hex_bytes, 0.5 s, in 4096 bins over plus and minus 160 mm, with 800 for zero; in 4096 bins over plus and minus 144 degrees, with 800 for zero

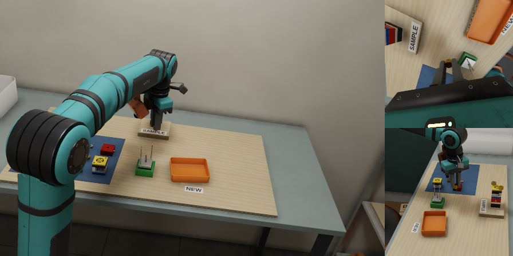R -34 686 1078, 0 100 1, 57 1 -82, 15. Camera 1652, 7 53 84, 99 -13 0

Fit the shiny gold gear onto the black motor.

5B2A7D8827FC7FC8BBFFF
